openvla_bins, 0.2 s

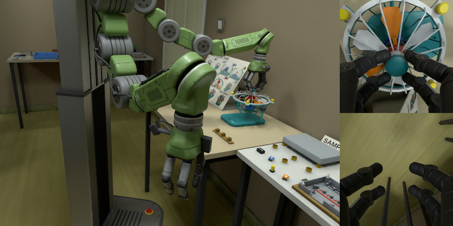R 31 165 585, -4 93 36, 47 -30 83, 35, tips 19 -26 146, 18 25 147, -18 25 147, -18 -25 146. L 432 -126 1333, -9 93 35, -97 0 -24, 17, tips 19 18 146, 18 -15 146, -18 -15 146, -18 17 147. Base. Camera 516, 5 -93 -36

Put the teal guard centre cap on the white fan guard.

128 128 128 128 128 128 71 128 128 128 128 128 128 128 128 128 128 128 128 128 125 127 128 129 126 42 128 128 128 128 127 128 128 127 128 128 129 128 128 128 128
